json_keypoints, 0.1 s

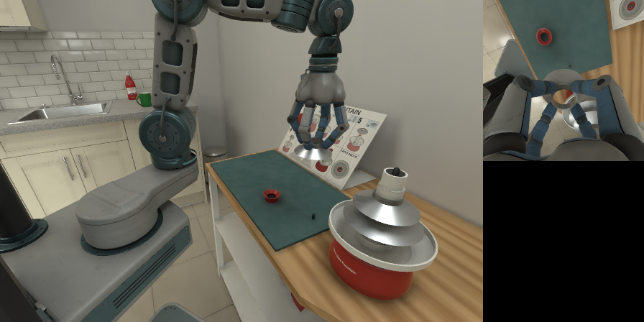R 412 -299 267, 0 0 -100, -17 -99 0, 41, tips 0 -28 156, 30 0 157, 0 31 157, -30 0 157. Base. Camera -131 -404 468, 78 45 -44, 49 -87 -3
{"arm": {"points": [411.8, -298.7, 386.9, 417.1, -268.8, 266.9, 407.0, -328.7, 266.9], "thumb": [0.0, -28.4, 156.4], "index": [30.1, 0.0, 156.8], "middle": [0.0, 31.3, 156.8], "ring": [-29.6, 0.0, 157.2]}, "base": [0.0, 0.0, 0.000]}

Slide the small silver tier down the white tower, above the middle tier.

{"arm": {"points": [390.7, -345.8, 407.8, 397.4, -323.8, 287.8, 384.7, -368.0, 287.8], "thumb": [0.0, -14.9, 150.6], "index": [8.4, 0.0, 146.6], "middle": [0.0, 9.5, 147.4], "ring": [-6.8, 0.0, 146.8]}}
